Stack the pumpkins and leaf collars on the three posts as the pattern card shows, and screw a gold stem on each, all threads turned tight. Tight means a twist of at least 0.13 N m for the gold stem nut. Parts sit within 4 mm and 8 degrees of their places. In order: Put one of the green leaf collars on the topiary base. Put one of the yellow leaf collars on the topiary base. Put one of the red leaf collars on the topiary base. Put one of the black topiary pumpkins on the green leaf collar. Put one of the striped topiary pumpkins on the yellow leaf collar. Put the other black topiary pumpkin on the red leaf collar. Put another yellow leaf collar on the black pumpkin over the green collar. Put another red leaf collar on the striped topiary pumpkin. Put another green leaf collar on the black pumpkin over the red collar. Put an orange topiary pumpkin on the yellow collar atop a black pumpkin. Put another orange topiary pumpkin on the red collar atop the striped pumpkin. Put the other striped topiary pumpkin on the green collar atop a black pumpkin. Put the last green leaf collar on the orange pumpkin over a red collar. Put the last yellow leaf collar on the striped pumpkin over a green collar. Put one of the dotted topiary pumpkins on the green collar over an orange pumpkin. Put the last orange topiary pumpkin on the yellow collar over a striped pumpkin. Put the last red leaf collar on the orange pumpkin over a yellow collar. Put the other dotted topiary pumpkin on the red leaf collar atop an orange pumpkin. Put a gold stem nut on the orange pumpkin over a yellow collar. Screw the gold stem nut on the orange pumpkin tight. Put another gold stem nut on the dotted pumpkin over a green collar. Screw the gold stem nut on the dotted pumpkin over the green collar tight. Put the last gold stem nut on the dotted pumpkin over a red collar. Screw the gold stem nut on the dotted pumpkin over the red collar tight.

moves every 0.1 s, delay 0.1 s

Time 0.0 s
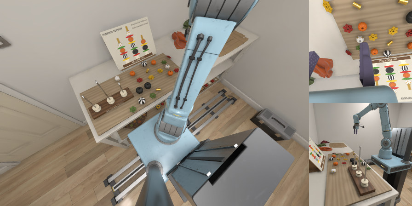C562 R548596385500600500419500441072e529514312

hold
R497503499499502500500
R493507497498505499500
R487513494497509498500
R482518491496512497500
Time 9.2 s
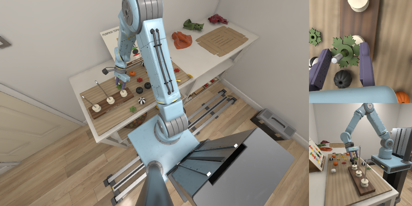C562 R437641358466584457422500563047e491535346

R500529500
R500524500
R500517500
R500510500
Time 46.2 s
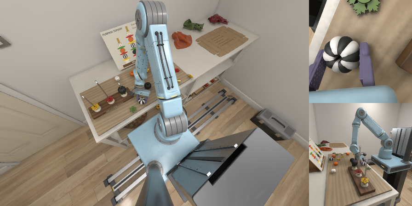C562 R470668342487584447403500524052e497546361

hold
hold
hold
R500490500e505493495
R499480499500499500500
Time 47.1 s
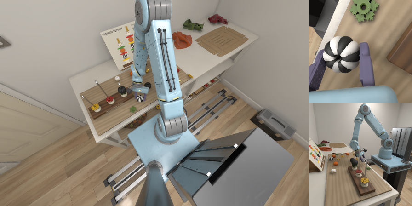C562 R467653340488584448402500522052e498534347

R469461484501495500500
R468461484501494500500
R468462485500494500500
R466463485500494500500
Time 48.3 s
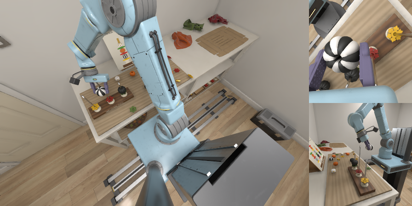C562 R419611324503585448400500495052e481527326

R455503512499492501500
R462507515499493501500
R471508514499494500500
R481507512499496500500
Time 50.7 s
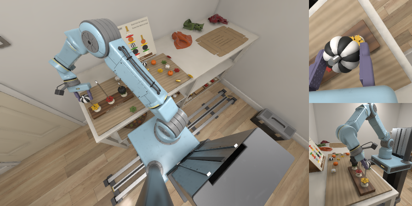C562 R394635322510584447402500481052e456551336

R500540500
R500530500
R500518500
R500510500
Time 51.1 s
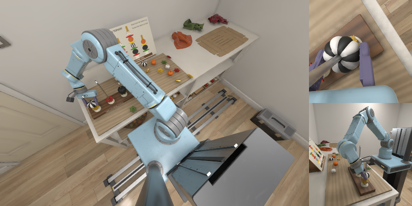C562 R394649322510584446402500481052e453557339

R500505500
R500502500
R500501500500500500513
hold
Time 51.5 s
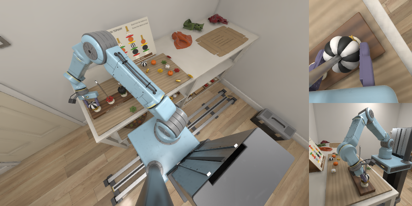C562 R394652322510584447402500481052e452559339

hold
hold
hold
R498499500
R496500499
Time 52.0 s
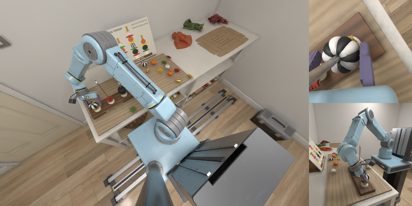C562 R394652322510584447402500481065e452559339

R496500499
hold
hold
hold
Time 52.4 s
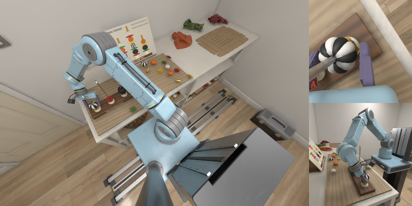C562 R392652322510584447402500481065e451560339

R499493505
R499485512
R502480523
R506479532
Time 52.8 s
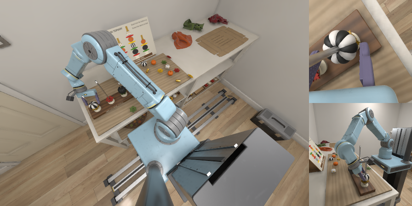C562 R392648325510584447402500481065e452559339

R514483540e517497517
R522487543500499500503
R529491541
R534492537500500500504
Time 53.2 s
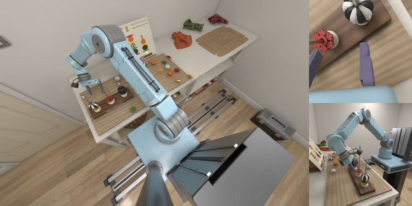C562 R399641342511584447402500480067e459557345

R539494533500501500500
R542497529
R544498526500501500500
R546500524500502500503
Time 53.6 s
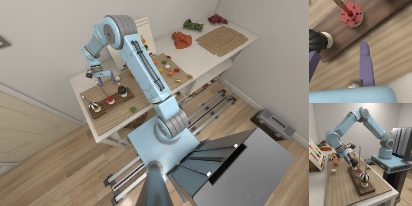C562 R419639358510584447402500482069e473551352

R547502521
R548505518500501499500
R548507516500502499500e529492509
R549508515
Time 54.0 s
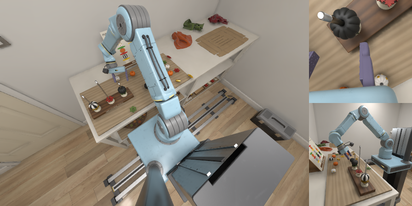C562 R437640365509584446401500484072e482547354

R550509514500502500500
R549511511500502500500
R549512509500502500500
R548513509
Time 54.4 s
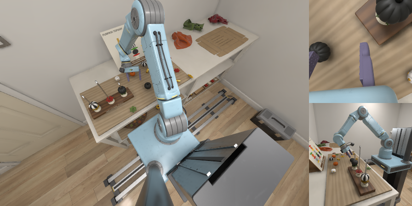C562 R461645371507584446401500487072e497544358

R544513508500501500500
R538514506500502500500
R526516503
R513516501
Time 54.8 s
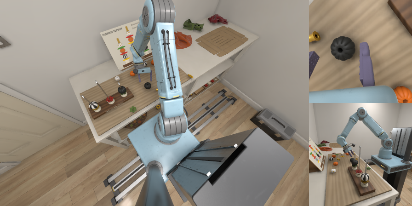C562 R477652374505584446401499490072e504545362

R504511501
R502504501
hold
hold
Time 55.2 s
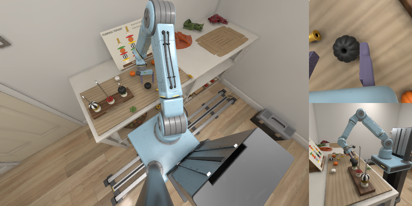C562 R478655374505584446401499489072e505547363

R500510500
R500521500
R499526501
R499523500
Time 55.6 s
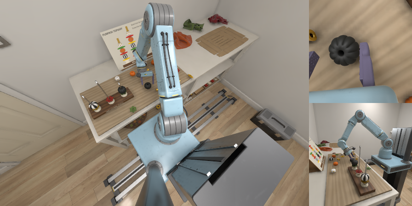C562 R478660374505584446401500489072e504550365

R501517500
R503511500
R505506500
R504503500
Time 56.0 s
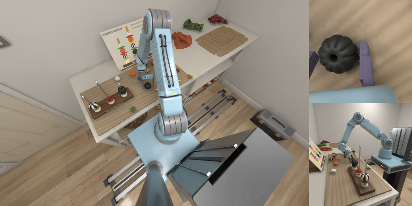C562 R479667375505584446401499489072e503555369

hold
hold
R501500500500500499477
hold
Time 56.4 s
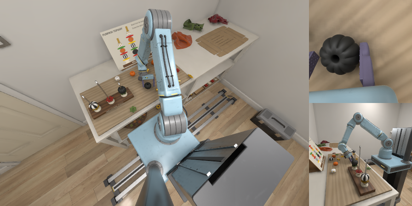C562 R480667375506584446401500489070e503555369

R500500500500500500500
R500500500
hold
hold
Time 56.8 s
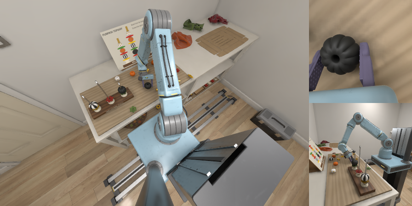C562 R480668375506584446401500489056e503555369

hold
R500500500500500500490
hold
hold
hold
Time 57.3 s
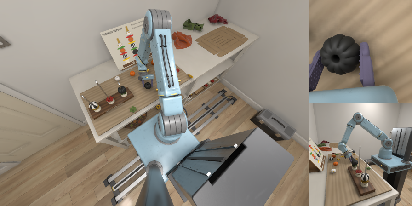C562 R480668375506584446401500489056e503555369

hold
R500491500
R499481499e506487491
R494470497500502500500
R488464494500504500500
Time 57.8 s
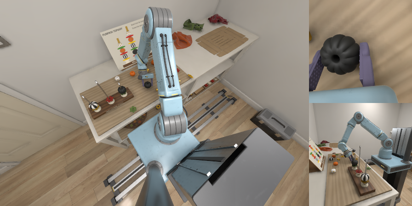C562 R480663375506584446401500489056e504552367

R478462489500507500500
R469464485500509500500
R465465484499510500500
R465466483499511500500
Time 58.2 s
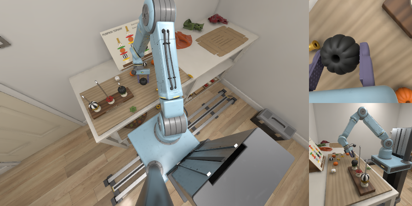C562 R469646369500584446400500501056e502539355

R465466484500511500500
R465466483500510500500
R465465483500510501500
R466466484500511501500
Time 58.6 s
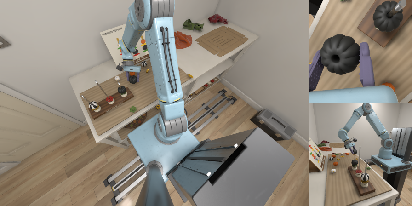C562 R455633363492584447401501515056e500533347

R466465484499511500500
R465465484499510500500
R465465484500510501500
R466466484500510501500
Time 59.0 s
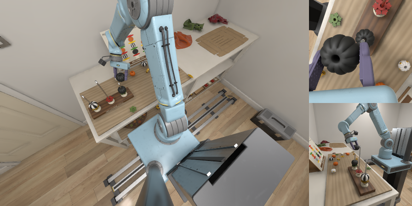C562 R439616355483584449405500532056e497526334

R468468485500510500500
R472472487500509500500
R479478490500507501500
R485484493500505500500
